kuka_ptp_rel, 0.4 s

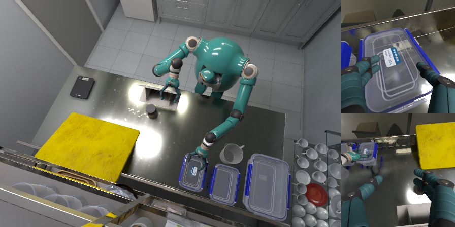R joints 78 38 -14 116 49 -115 132, 518 -130 1217, 72 18 -67, 25 -97 0, 68, tips 0 -43 145, 12 42 147, -12 42 146. L joints 61 26 -17 66 17 -60 108, 763 228 971, 81 1 -59, -6 -99 -9, 79, tips 0 49 146, 12 -47 146, -12 -48 147. Torso joints 479. Base. Camera 906 174 2246, -28 -22 -93, -54 84 -4

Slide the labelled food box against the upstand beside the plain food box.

R: GRIP(67.3)
L: PTP_REL {A1 0.41, A2 -0.04, A3 0.08, A4 -0.98, A5 0.20, A6 0.51, A7 -0.37}
L: GRIP(75.9)
L: SET_thumb({thumb_x 0.0, thumb_y -1.0, thumb_z -0.5})
L: SET_middle({middle_x 0.0, middle_y 1.3, middle_z -0.1})
